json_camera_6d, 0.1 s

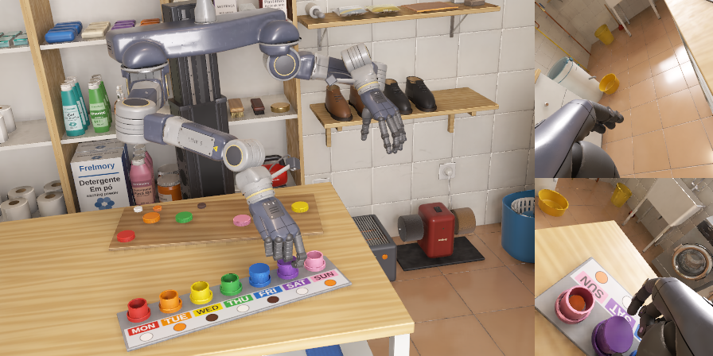R 38 173 1226, 6 91 40, 52 31 -79, 30, tips 16 15 107, 17 78 108, 6 44 65, -10 41 57, -22 42 51. L 292 -94 1597, 7 91 41, -46 -33 82, 96, tips 15 12 123, 21 -106 124, 4 -106 125, -13 -107 122, -28 -104 102. Base. Camera 691, -7 -91 -40
{"right": {"position": [0.038, 0.173, 1.226], "rotation": [0.850, -0.261, 0.459, 0.524, 0.310, -0.793], "gripper": 0.030, "thumb": [0.016, 0.015, 0.107], "index": [0.017, 0.078, 0.108], "middle": [0.006, 0.044, 0.065], "ring": [-0.010, 0.041, 0.057], "little": [-0.022, 0.042, 0.051]}, "left": {"position": [0.292, -0.094, 1.597], "rotation": [-0.883, 0.245, -0.400, -0.464, -0.333, 0.821], "gripper": 0.096, "thumb": [0.015, 0.012, 0.123], "index": [0.021, -0.106, 0.124], "middle": [0.004, -0.106, 0.125], "ring": [-0.013, -0.107, 0.122], "little": [-0.028, -0.104, 0.102]}, "base": [0.000, 0.000, 0.000]}

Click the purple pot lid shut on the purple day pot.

{"right": {"position": [0.048, 0.174, 1.210], "rotation": [0.850, -0.261, 0.459, 0.524, 0.311, -0.793], "gripper": 0.031, "thumb": [0.017, 0.015, 0.107], "index": [0.016, 0.078, 0.108], "middle": [0.006, 0.044, 0.071], "ring": [-0.010, 0.040, 0.062], "little": [-0.021, 0.040, 0.056]}, "left": {"position": [0.292, -0.094, 1.597], "rotation": [-0.883, 0.245, -0.400, -0.464, -0.333, 0.821], "gripper": 0.096, "thumb": [0.015, 0.012, 0.123], "index": [0.021, -0.106, 0.124], "middle": [0.004, -0.106, 0.125], "ring": [-0.013, -0.107, 0.122], "little": [-0.028, -0.104, 0.102]}, "base": [0.000, 0.000, 0.000]}
